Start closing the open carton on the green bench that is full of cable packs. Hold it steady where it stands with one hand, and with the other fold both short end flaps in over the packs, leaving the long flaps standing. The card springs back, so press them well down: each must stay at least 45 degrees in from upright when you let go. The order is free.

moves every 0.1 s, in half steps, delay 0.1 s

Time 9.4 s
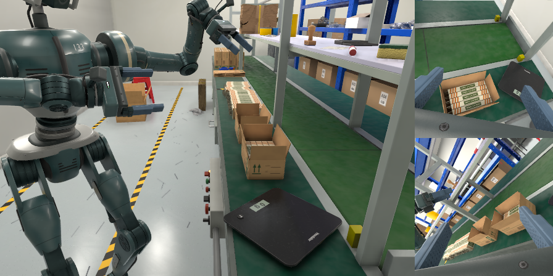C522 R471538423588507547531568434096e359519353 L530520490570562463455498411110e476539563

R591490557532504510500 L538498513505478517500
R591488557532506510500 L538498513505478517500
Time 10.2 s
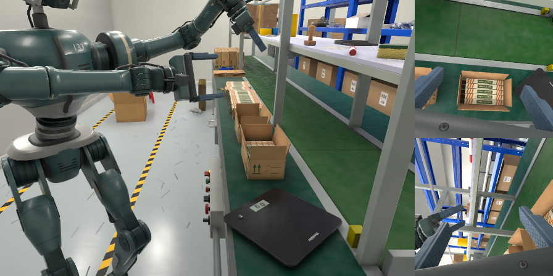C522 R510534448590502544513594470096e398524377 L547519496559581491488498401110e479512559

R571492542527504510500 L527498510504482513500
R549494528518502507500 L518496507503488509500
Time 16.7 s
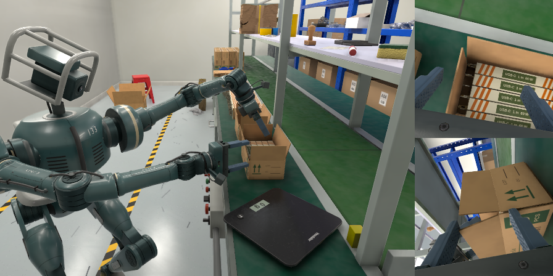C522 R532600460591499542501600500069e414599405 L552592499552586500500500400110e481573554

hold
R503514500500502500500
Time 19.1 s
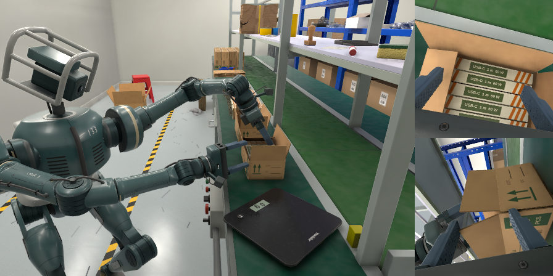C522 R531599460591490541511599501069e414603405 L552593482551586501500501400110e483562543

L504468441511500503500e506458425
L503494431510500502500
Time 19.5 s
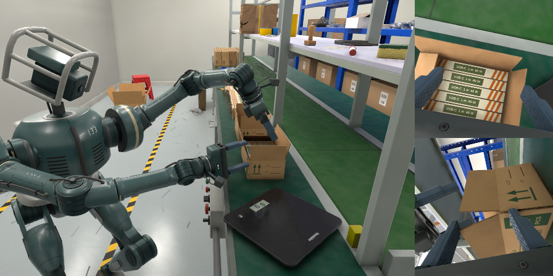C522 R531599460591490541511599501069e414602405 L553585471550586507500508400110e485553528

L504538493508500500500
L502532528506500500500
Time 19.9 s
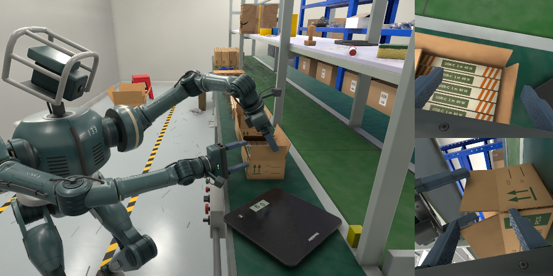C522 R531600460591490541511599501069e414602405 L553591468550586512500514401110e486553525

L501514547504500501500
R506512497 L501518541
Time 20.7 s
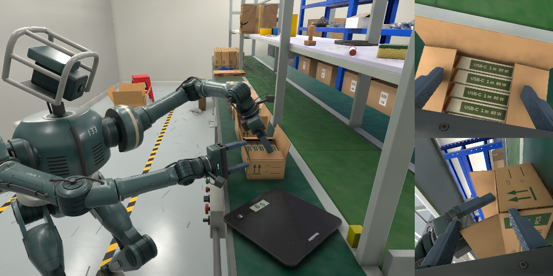C522 R531599460590490541511599501069e414603405 L552601483550586505500506400110e484563543

hold
hold
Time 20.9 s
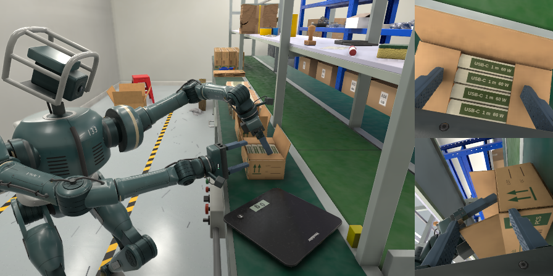C522 R531599460590490541511599501069e414603405 L552603484550586500500500400110e484566546

L500480500e501498496
L497452500
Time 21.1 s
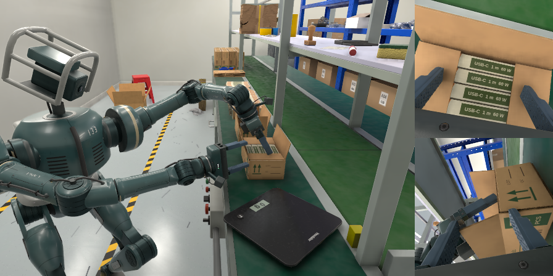C522 R531599460590490541511599501069e414603405 L552603484551586499500500400110e484566546

L489424500
R504512499 L480410500
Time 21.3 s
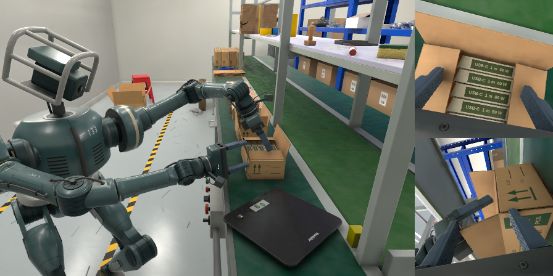C522 R531599460590490541511599501069e414603405 L552599484550586500500500400110e484565545

R503504500498500510500 L469410499
R499500496498500516540 L458418499
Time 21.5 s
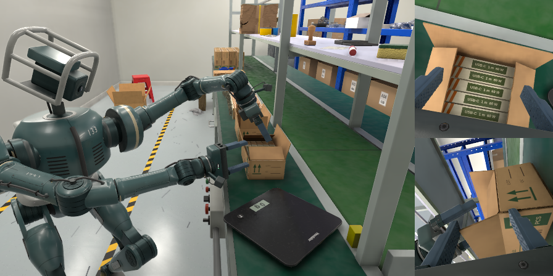C522 R531600460590490541511599501069e414603405 L550589484550586500500500400110e483562545

R492494491498500513540 L448432501
R480488486500500506540 L443444499e489486505
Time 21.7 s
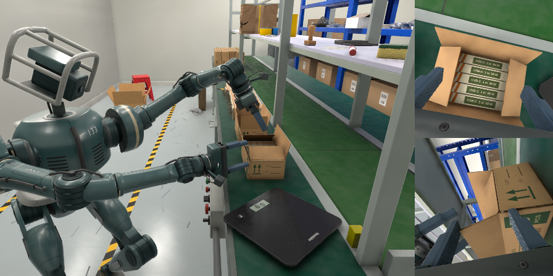C522 R531600460591495542506600500068e414596404 L546580484550586500500500400110e481558544

R458486479500500503533 L445460500
R440488472 L450474501
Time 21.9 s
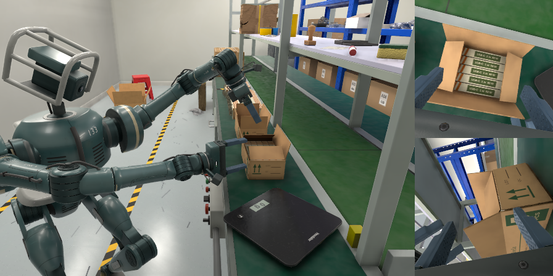C522 R529598459591497542503600500086e413590401 L539573484551586500500500400110e479556545

R437488469 L459484501
R445490475 L472492500
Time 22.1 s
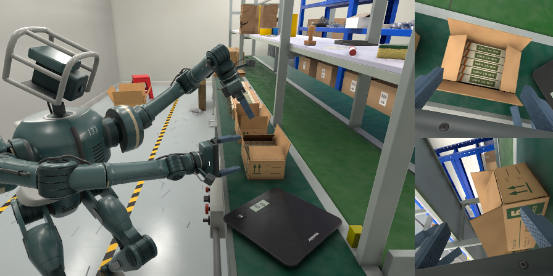C522 R523597456591498541502600500104e409583394 L534570484551586500500500400110e478555546

R468496487 L487498501
R487498496
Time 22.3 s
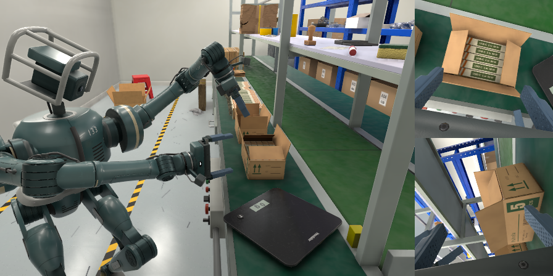C522 R517596453591498541502600500110e406579389 L531569484551586500500500400110e478555546

hold
hold
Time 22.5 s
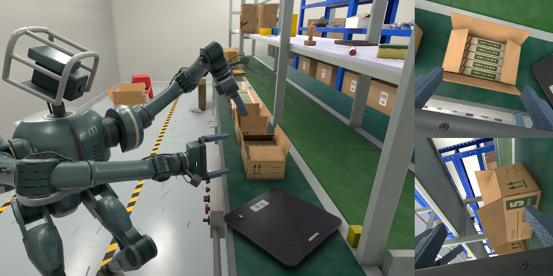C522 R515596452591498541502600500110e405579388 L530569484550586500500500400110e477555547

hold
hold
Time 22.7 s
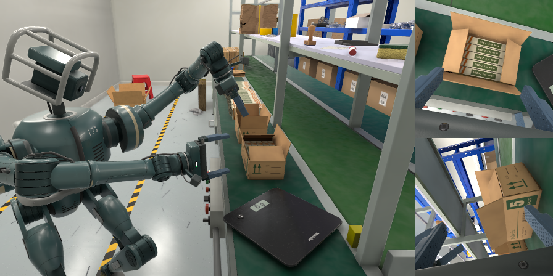C522 R515596452591498542502600500110e405579388 L530569484550586500500500400110e477555547

hold
hold
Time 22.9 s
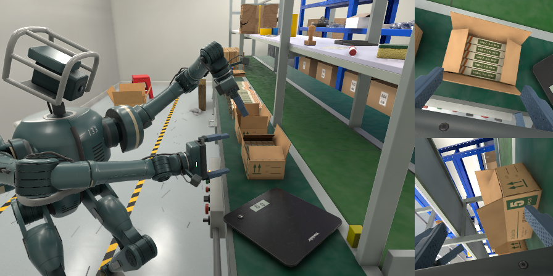C522 R515596452591498542502600500110e405579388 L530569484550586500500500400110e477555547

hold
hold
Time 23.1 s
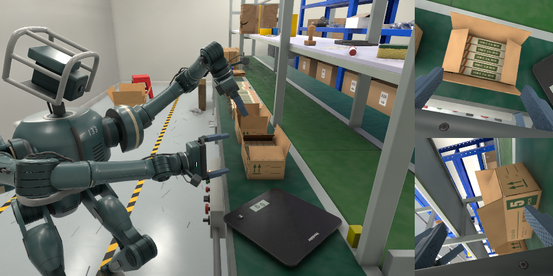C522 R515596452591498542502600500110e405579388 L530569484550586500500500400110e477555547

hold
hold
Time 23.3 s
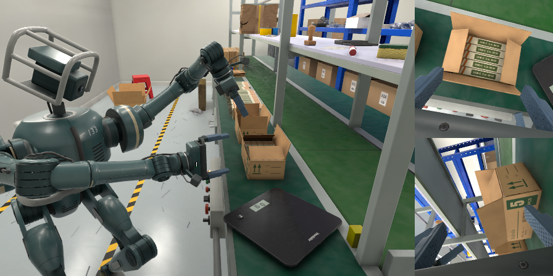C522 R515596452591498542502600500110e405579388 L530569484550586500500500400110e477555547

done
